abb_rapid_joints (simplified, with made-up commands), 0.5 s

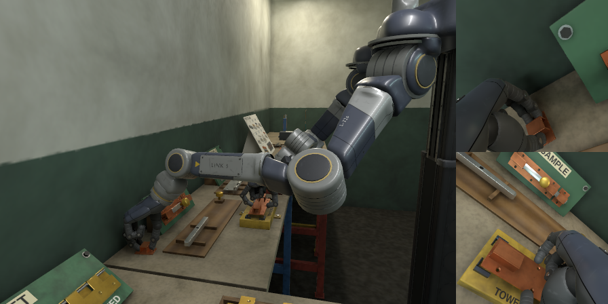R joints 21 41 -96 103 4 -90 81, 400 12 856, 0 0 -100, 100 0 0, 26, tips 17 19 107, 17 75 108, 6 45 63, -10 43 56, -22 42 51. L joints 42 51 -69 62 31 -54 27, 643 290 841, -1 0 -100, -99 -13 1, 17, tips 15 -30 125, 24 -62 126, 6 -62 126, -10 -40 66, -22 -39 60. Torso joints 623. Base. Camera 258 921 1192, 26 -95 -17, -97 -26 -1
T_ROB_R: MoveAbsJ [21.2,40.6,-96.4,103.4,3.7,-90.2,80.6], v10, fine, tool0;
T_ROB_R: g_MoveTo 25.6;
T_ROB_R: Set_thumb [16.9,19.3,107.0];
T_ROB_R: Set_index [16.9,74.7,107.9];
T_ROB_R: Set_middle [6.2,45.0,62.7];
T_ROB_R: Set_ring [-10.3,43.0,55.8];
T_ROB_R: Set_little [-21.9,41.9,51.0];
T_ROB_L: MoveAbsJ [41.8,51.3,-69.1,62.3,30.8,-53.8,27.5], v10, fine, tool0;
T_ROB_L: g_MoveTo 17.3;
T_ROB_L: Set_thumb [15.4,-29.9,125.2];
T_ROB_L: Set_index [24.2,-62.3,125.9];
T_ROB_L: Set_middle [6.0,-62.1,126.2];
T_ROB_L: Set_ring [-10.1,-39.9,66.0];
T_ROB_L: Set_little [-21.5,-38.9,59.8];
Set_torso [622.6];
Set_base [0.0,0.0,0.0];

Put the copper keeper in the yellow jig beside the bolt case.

T_ROB_R: MoveAbsJ [21.1,40.7,-96.3,103.5,3.7,-90.3,80.5], v10, fine, tool0;
T_ROB_R: g_MoveTo 10.1;
T_ROB_R: Set_thumb [17.4,30.5,103.7];
T_ROB_R: Set_index [18.4,63.4,104.0];
T_ROB_R: Set_middle [6.6,44.6,63.0];
T_ROB_R: Set_ring [-10.1,42.5,56.0];
T_ROB_R: Set_little [-21.3,41.1,51.2];
T_ROB_L: g_MoveTo 0.0;
T_ROB_L: Set_thumb [17.0,-52.3,117.3];
T_ROB_L: Set_index [21.8,-52.4,121.8];
T_ROB_L: Set_middle [6.1,-52.8,121.9];
T_ROB_L: Set_ring [-10.2,-39.9,63.0];
T_ROB_L: Set_little [-20.6,-38.8,56.7];
Set_base [0.0,-0.1,0.0];
